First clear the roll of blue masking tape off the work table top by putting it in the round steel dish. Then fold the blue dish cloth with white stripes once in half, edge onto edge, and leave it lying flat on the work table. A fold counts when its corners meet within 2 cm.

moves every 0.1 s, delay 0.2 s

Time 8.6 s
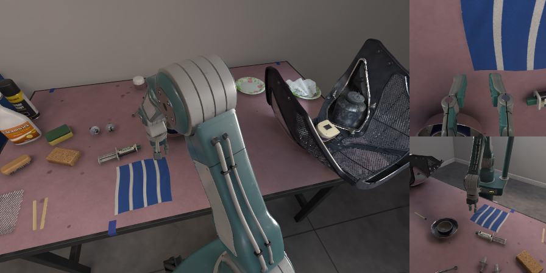C548 R457652367499600500403499477025

R500508504501500499500
R500516506
R500521507
R501523506
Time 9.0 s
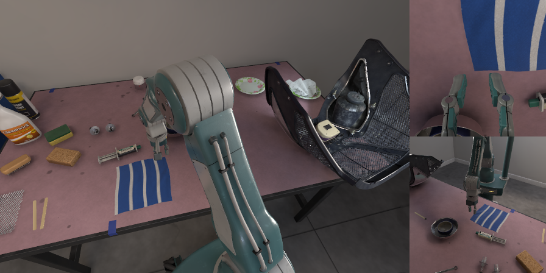C548 R456655368500600500403501477025

R501521504
R501517501
R501510500
R501504500
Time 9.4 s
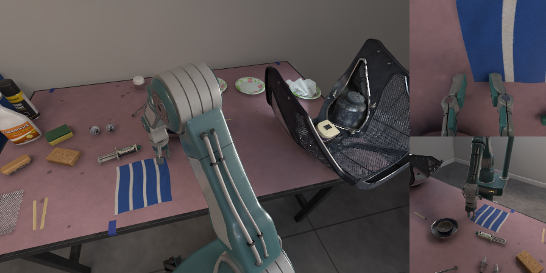C548 R456664370500600500403501477025

hold
R502502499
hold
hold
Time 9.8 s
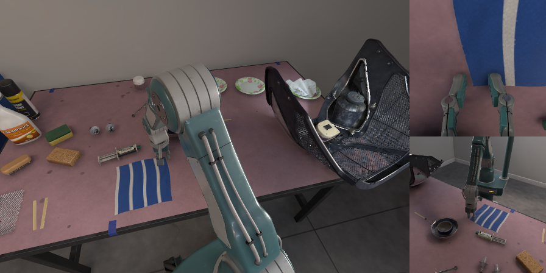C548 R456665370500600500403500477025

R501501499500500499491
R499501499
R498501498500500499485
R498502498
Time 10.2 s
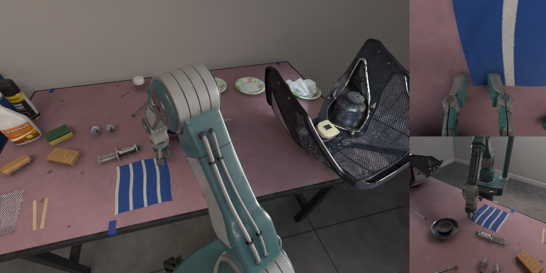C548 R456665370500600501403500477016

R498501498500500500495
R498501498
R499501498
hold
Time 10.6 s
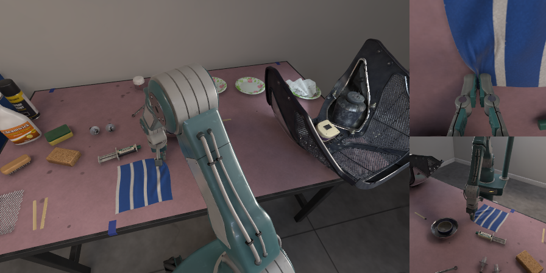C548 R454665370500600501403500477002

hold
R497492497
R492482496
R485470495500499499500
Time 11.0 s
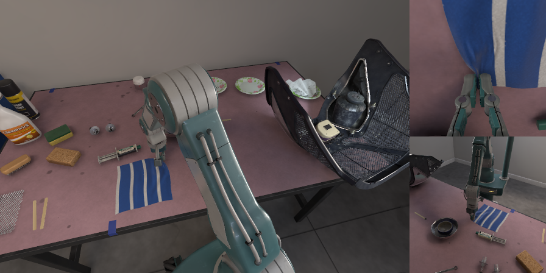C548 R453665369500600501403500477002

R480462494500498498500
R473460495500497496500
R469463495501495494500
R464473493502493492500
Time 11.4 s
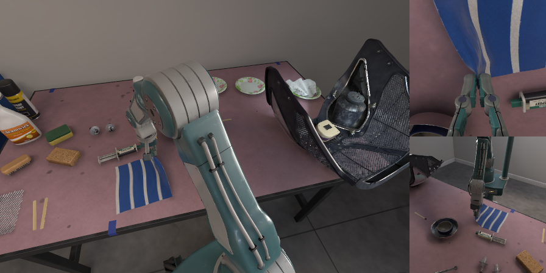C548 R446652368502600501403502475002

R463483492503493491500
R469492493503495492500
R479496494502496495500
R490498497
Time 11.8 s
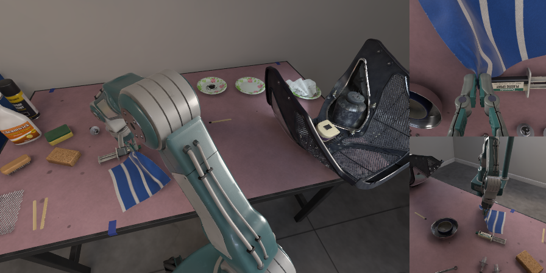C548 R429643365515599506408516466002

R498498499
R501498500500500500500
hold
hold
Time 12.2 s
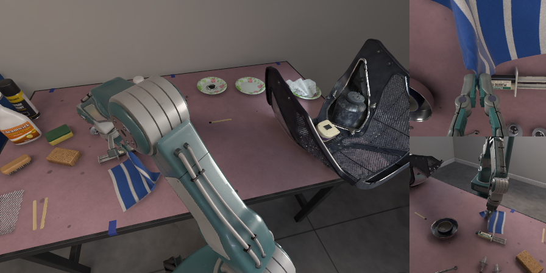C548 R426642364517598506409518464002

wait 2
R495499498501497498500
R488500498502494495500
R480501497504491493500
R475503495505489491500
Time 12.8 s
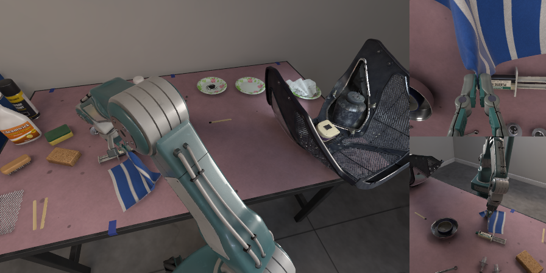C548 R425642364518598507409520463002

R472508490505492491500
R472514487505496492500
R474520486504499493500
R478524486504500494500
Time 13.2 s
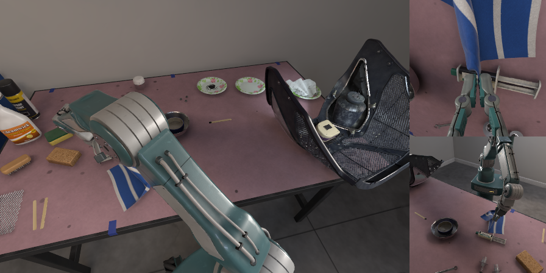C548 R415645362529594516418533453002

R484525489504500494500
R489524492504500495500
R492522494503500496500
R495517496502500496500
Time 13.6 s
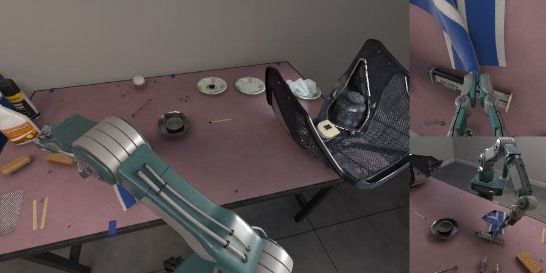C548 R405655357538590522423544454002

R498509497
R500502499
hold
hold
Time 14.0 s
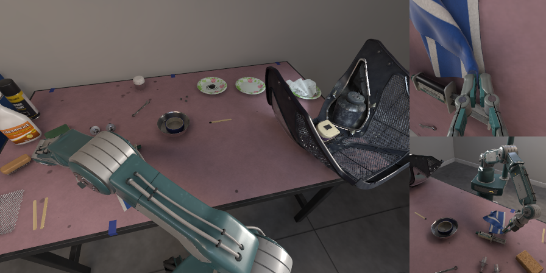C548 R402663355543587525425550456002

R501497500501500500513
R500495499501500500515
R498487497
R498479496499499501505
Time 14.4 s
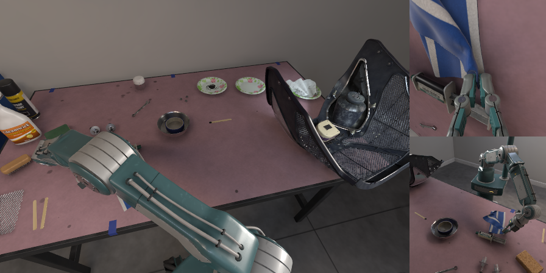C548 R402663355543586526425550456007

R507477496497497503500
R519479497495494506500
R533485499493491508500
R542492501491490510503
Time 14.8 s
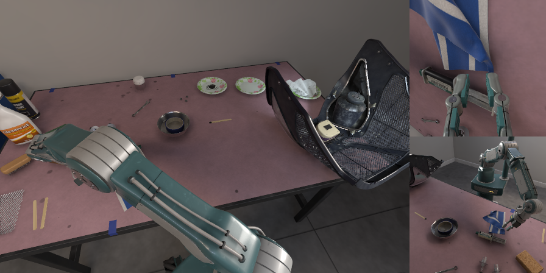C548 R405655353538589524426545451019

R546496501490490510500
R546496501491489510500
R545496501491489510500
R545496501490489511500
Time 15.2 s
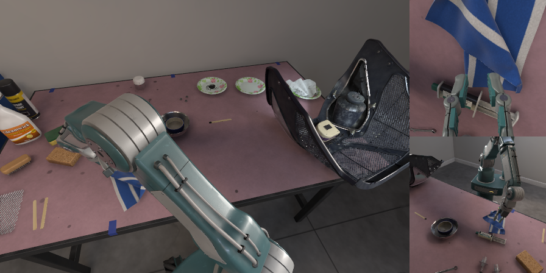C548 R421653354524596517429529436022

R544496501491490510500
R541496501492491509503
R532496501493492507500
R523497501495494505500
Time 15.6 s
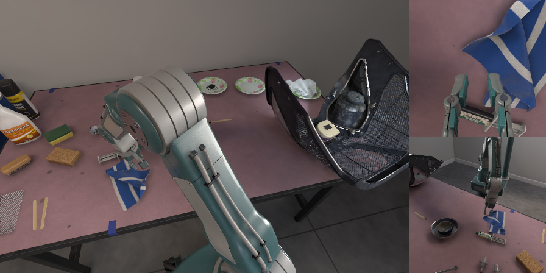C548 R441652354505600505438507422023

R512498500
hold
R500498499500500500500
hold
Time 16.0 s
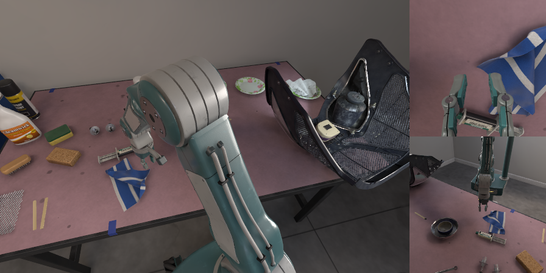C548 R447651354500600501442501419025

R501498500
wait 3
R499503501500499500500
R495512503500498500500
R493519503499497500500
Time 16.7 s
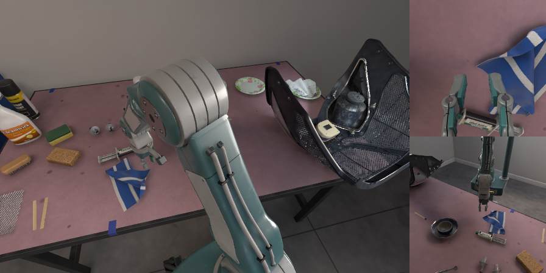C548 R447651354500600501442501419025

R494522503499497500500
R496517503500498501500
R498513501
R500510500
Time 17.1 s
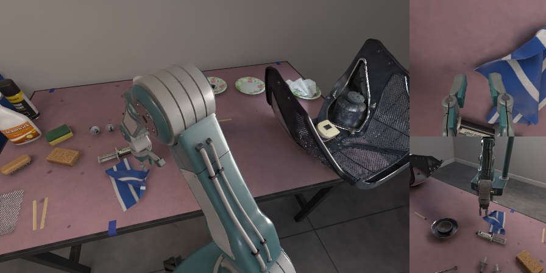C548 R444659356500600499445500417025

R501506499
R501502500
R501501500
R502501500
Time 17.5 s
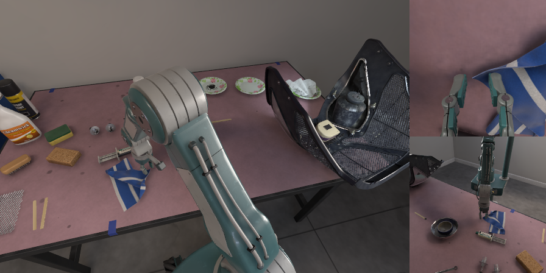C548 R443664356500600500445500416025

hold
hold
hold
R501499499
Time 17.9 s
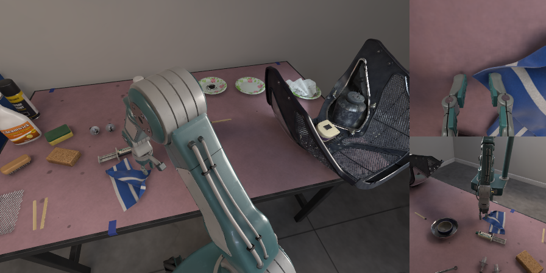C548 R444665356500600500445500416024

R501500499
R501501499
R501501500
R501501500
hold
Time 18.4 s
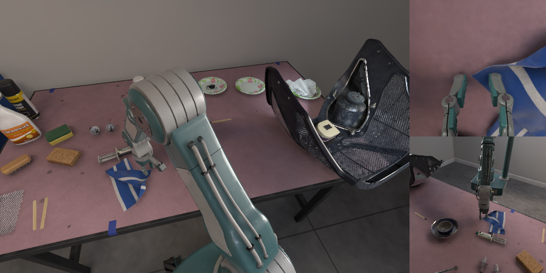C548 R443665356500600500445500416024

hold
R500501499500500500491
R500501498
R499501496501500499486
R500501496
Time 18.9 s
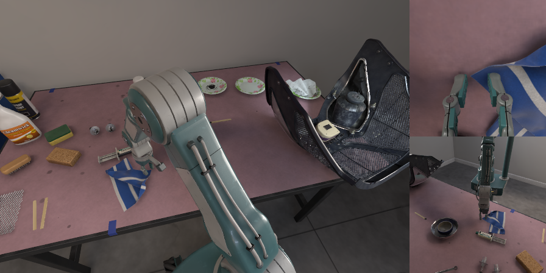C548 R443665356499600499446499416016

R500501496500500500495
R500501496
R500501497
hold
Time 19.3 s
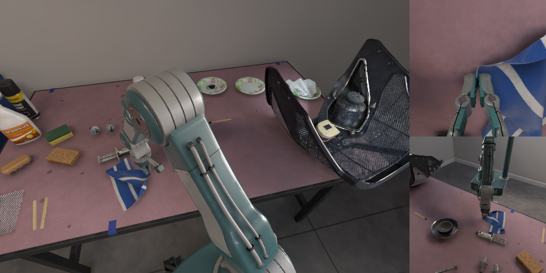C548 R442665355500600500446500416002

hold
hold
R500491496
R499481491
R495469484502498499500
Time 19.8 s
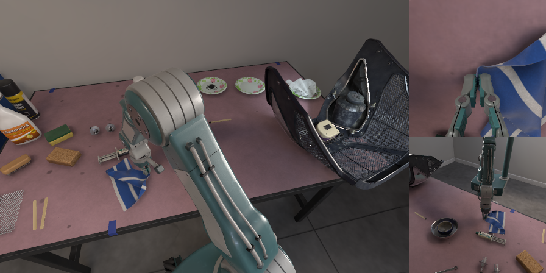C548 R442665354500600500445500416002

R492463477504496498500
R489464468506493497500
R486471463507491495500
R485483466509490495500
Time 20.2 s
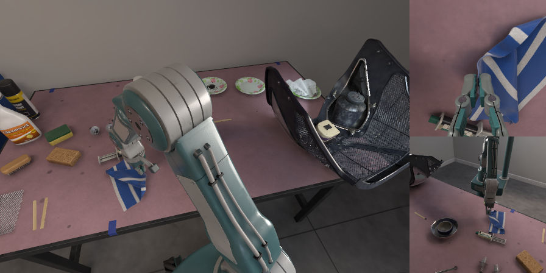C548 R439652346502600504449504414002

R487493472510490496500
R490499479508492496500
R493500485506495497500
R497500492503497499500
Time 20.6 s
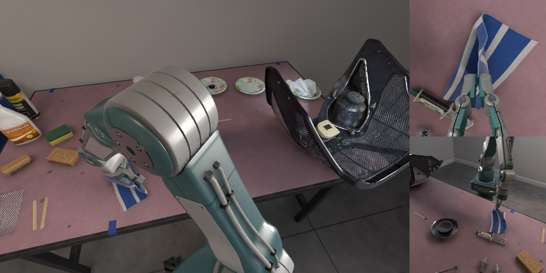C548 R433647334507598516462518409002

hold
hold
hold
R500503496503500499500
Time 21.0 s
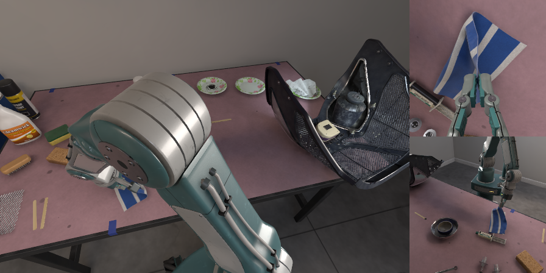C548 R431647330508597522467524409002

R498508492506501498500
R496513485509501497500
R495518481511500496500
R496522481511500496500
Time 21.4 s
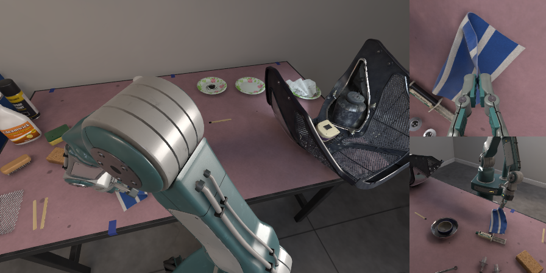C548 R430650328510596528467530410002

R499524483511500497500
R501520487509500497500
R502515492507500498500
R502507497504500499500
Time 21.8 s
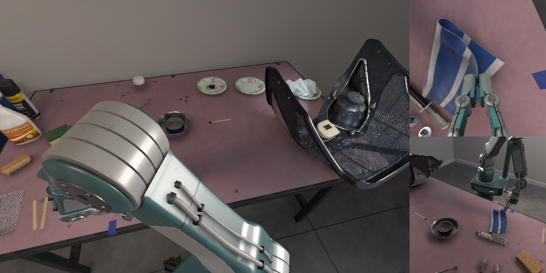C548 R429660320516589543469545416002

hold
hold
R501498499500500500514
R501496498500500500515
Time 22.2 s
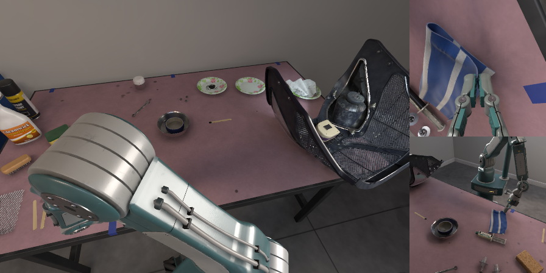C548 R429663319517587547470550419002

R500487495
R500477493499501501508
R501473493496504502500
R504474495493507504511
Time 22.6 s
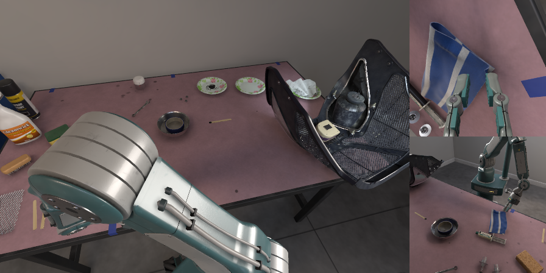C548 R428660318517587547470550419019

R507478498491509506500
R509482500489511507513
R509484502488513508500
R509484502488513508512
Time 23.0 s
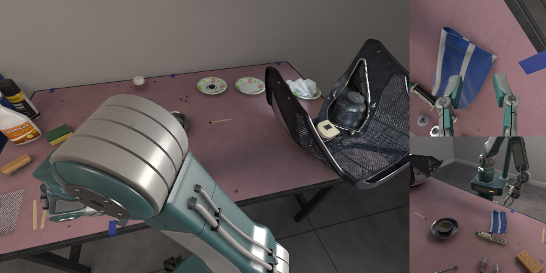C548 R430650316515592535458539418036

R509485502489512508500
R509485502489512508512
R509484502489512507500
R509485502489511507507
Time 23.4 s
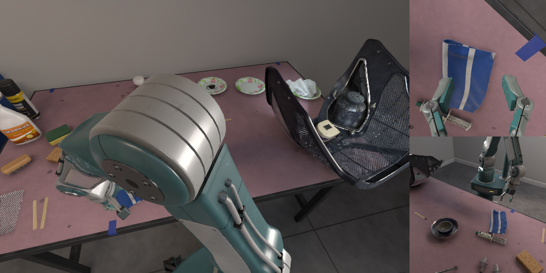C548 R433644317509598517439519423054

R508489502491509506500
R506492501494507504500
R503495500497503502500
hold
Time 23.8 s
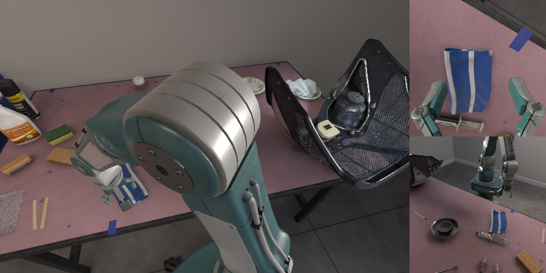C548 R436639318501600502427502432066

R501498500500500500500
hold
hold
hold
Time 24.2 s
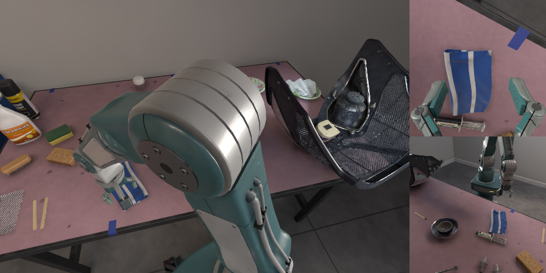C548 R437638318500600500426500433066

hold
hold
hold
hold
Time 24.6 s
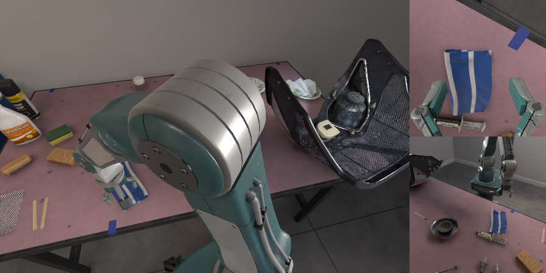C548 R437638318500600500426500433066

hold
hold
hold
hold
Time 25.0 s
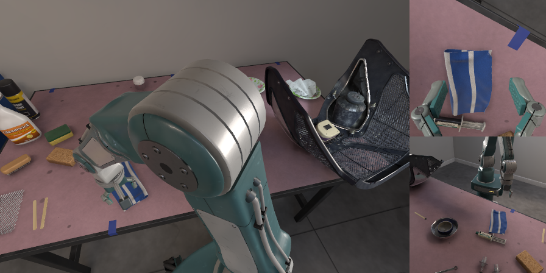C548 R437638318500600500426500433066

done
